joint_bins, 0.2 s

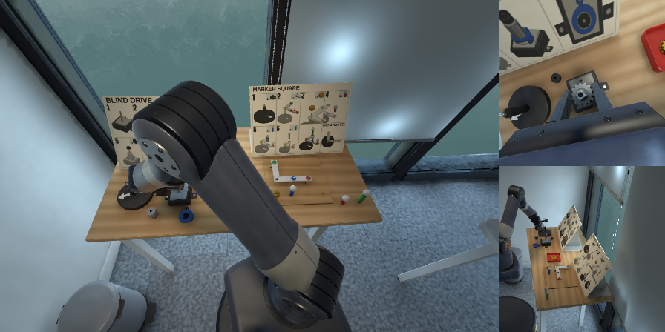R joints -46 43 92 -43 38 -86, 474 296 93, 48 -12 -87, -26 -97 -1, 41. Torso joints 461. Head -14 52. Camera 14 136 719, 60 -15 -79, -24 -97 0

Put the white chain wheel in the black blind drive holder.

128 130 128 126 127 130 74 128 128 128
